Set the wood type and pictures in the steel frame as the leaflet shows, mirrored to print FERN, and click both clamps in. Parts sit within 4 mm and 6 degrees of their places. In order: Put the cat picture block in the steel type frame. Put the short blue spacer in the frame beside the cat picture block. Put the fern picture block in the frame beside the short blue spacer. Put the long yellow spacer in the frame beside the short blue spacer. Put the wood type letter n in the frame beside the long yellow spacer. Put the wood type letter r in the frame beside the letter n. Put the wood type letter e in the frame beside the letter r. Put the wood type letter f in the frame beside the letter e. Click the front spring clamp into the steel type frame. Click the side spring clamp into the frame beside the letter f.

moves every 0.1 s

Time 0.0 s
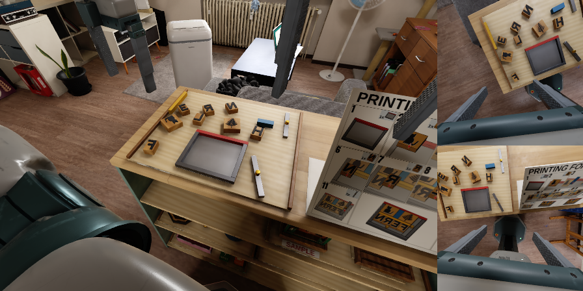C546 R537537303500600500583500445128e613487267 L448563365500600500584500445128e374511326

R500499498 L500499498
B498497495
B492489482
B484478464
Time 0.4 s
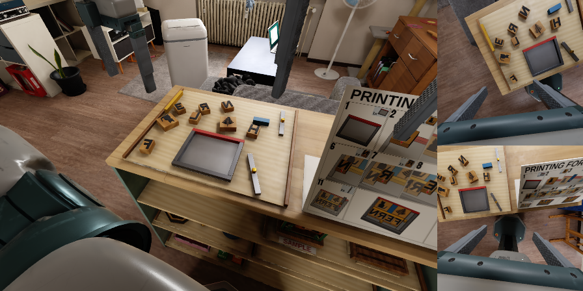C546 R537537303500600499583499445128e613487268 L449564364501600499584499445128e374511324

B477468448
B472461437
B470458432
B470459432
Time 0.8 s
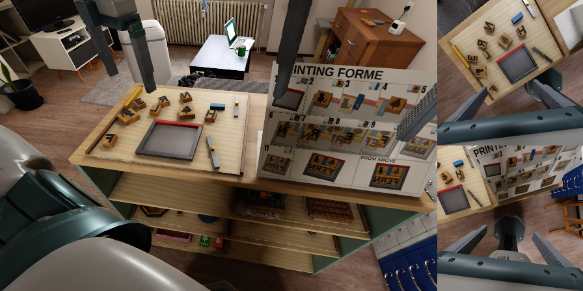C546 R537537303500600500583500445128e610487273 L448562364500600500583500445128e370511326

B474464439
B479472452
B487482469
B494492486
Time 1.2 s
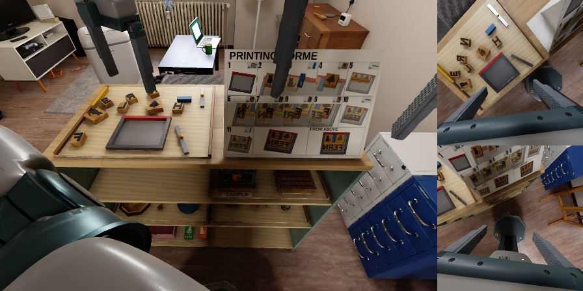C546 R537537303500600500583501445128e611487270 L448562365500600500583500445128e373511327

hold
hold
hold
hold
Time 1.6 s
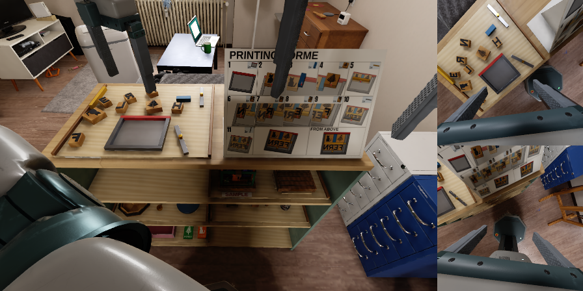C546 R537537303500600500583500445128e613487267 L448563365500600500584499445128e375511326

hold
hold
hold
hold
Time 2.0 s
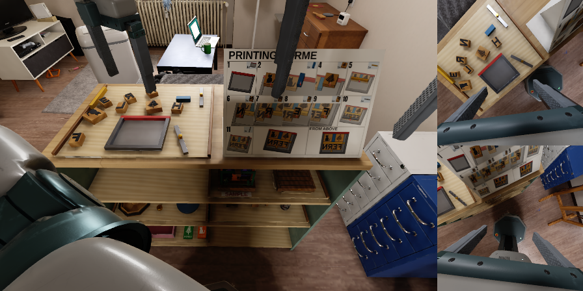C546 R537537303500600500583500445128e612487268 L448563365500600500583500445128e374511326

hold
hold
L501498498
L500499498500500500460
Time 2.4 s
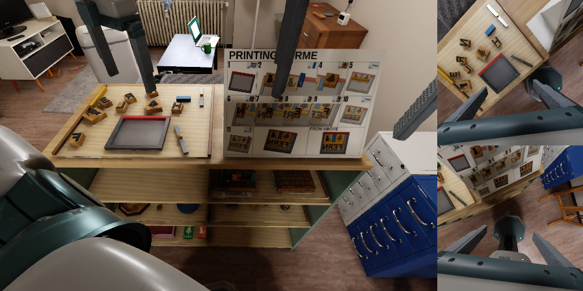C546 R537537303500600500583500445128e612487268 L448563365500600500583500445128e374511326

L498499500500499500460
L495499501500496500460
L485499506500488500470
L473499513500478500500e490507490
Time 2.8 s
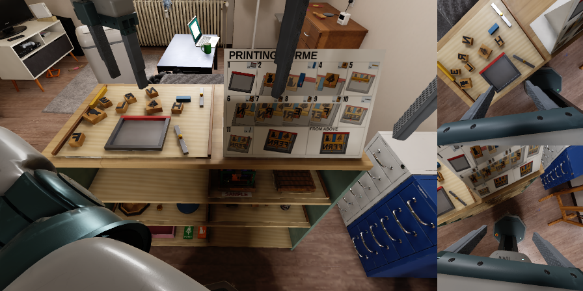C546 R537537303500600500583500445128e612487268 L445563366500600500587500451088e373513326

L459499520500467500500e487499479
L447499526500459501500e487486469
L440498528501453501500e489485469
L437498530501451501500e491487473
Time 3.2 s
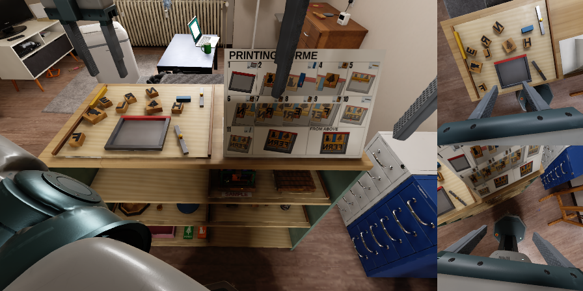C546 R537537303500600500583500445128e613487268 L429563375501600499600499496068e369511318

L437502531501450501500
L437509531501450501500
L436521531500450502500
L436534531500450502500
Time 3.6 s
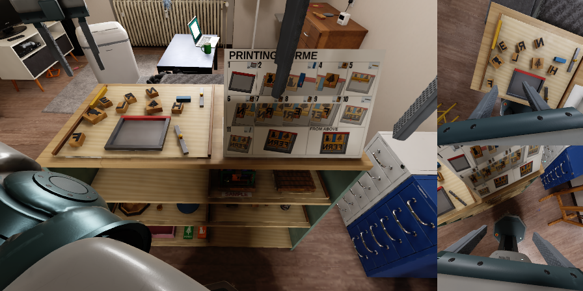C546 R537537303500600500583500445128e613487268 L408567386501600499586499551068e367510312

L442546528500455502500
L451554524501461502500
L465557517501472502500
L479558510501483501500
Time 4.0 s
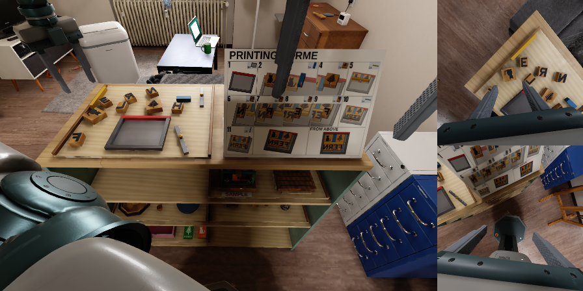C546 R537537303500600500583500445128e613487267 L392585393501600499557500582068e365514312

L490555504
L497550500
L500538499
L500524499501500501500
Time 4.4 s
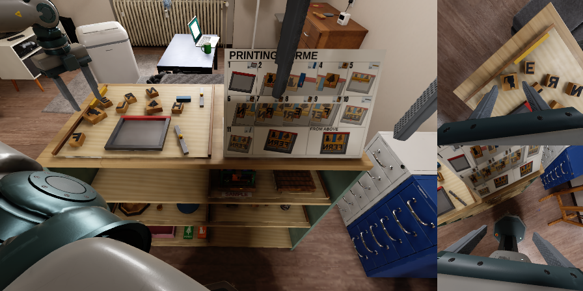C546 R537537303500600500583500445128e613487267 L390601394500600500553500585068e364519314

L500511499
L500504498
hold
hold
hold
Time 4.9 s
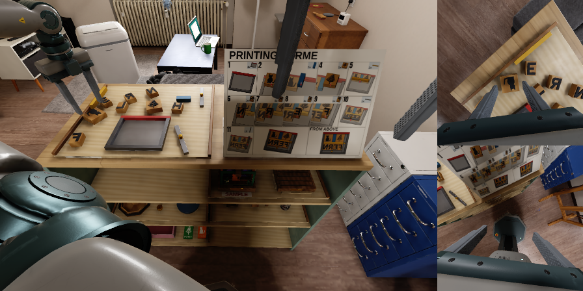C546 R537537303500600500583500445128e613487267 L390604394500600500553500585068e364520314

hold
hold
L501498498
L501497497
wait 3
